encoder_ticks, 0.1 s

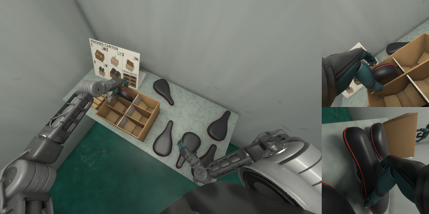R joints -9 47 -83 109 -57 -78 63, 162 -210 34, 31 -54 -78, 87 50 0, 96, tips 15 -17 121, 21 105 124, 4 105 125, -13 104 121. L joints 69 19 -85 64 84 -40 -19, 646 -6 253, 5 -3 -100, -52 85 -5, 73, tips 15 -2 125, 24 -90 126, 6 -90 125, -10 -41 62. Torso joints 457. Base. Head -30 68. Camera 209 -29 896, 32 -19 -93, -50 -86 0
1944,2579,1106,3291,1403,1164,2768,96,15,-17,121,21,105,124,4,105,125,-13,104,121,2831,2263,1075,2779,3000,1588,1835,73,15,-2,125,24,-90,126,6,-90,125,-10,-41,62,457,0,0,2048,1704,2821

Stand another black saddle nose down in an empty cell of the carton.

1943,2580,1106,3291,1401,1163,2769,92,16,22,124,20,81,129,5,95,126,-13,97,122,2862,2281,1075,2818,3000,1564,1867,74,15,-2,125,24,-92,125,6,-91,125,-10,-41,65,456,0,0,2048,1702,2821
